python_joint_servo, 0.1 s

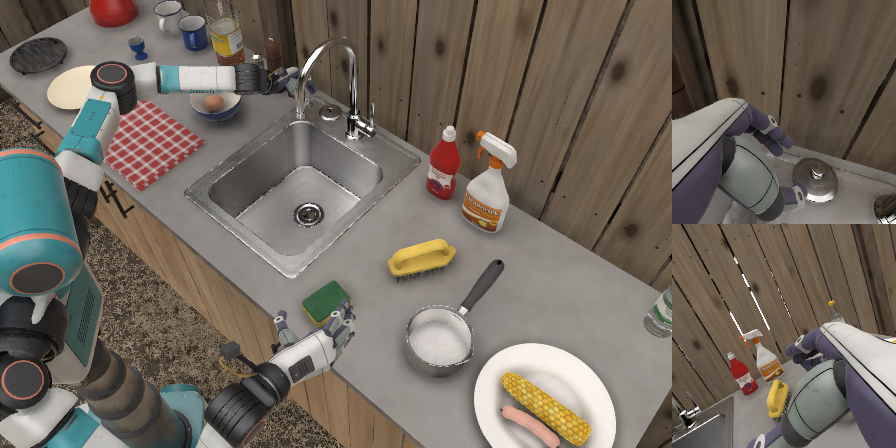R joints 47 29 -5 116 -110 71 -121, 546 -100 1197, 8 92 -38, 98 0 20, 93, tips 15 -10 122, 21 103 119, 4 105 123, -13 105 119, -28 101 98. L joints -46 92 38 80 52 -36 110, 541 696 980, 66 -12 -74, -18 -98 0, 40, tips 15 -20 122, 24 -75 123, 7 -74 123, -9 -31 78, -18 -32 70. Torso joints 376. Camera 592 -570 2079, 0 59 -80, 100 -5 -4
right.servo_j([0.820, 0.501, -0.086, 2.026, -1.927, 1.243, -2.113])
right.gripper.move(0.093)
right.move_thumb(0.015, -0.010, 0.122)
right.move_index(0.021, 0.103, 0.119)
right.move_middle(0.004, 0.105, 0.123)
right.move_ring(-0.013, 0.105, 0.119)
right.move_little(-0.028, 0.101, 0.098)
left.servo_j([-0.805, 1.609, 0.672, 1.392, 0.908, -0.629, 1.921])
left.gripper.move(0.040)
left.move_thumb(0.015, -0.020, 0.122)
left.move_index(0.024, -0.075, 0.123)
left.move_middle(0.007, -0.074, 0.123)
left.move_ring(-0.009, -0.031, 0.078)
left.move_little(-0.018, -0.032, 0.070)
torso.move(0.376)

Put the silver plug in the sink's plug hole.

right.servo_j([0.820, 0.501, -0.086, 2.025, -1.926, 1.243, -2.114])
left.servo_j([-0.845, 1.664, 0.645, 1.353, 0.916, -0.583, 1.978])
left.move_thumb(0.014, -0.020, 0.122)
left.move_middle(0.007, -0.075, 0.123)
left.move_little(-0.018, -0.032, 0.071)
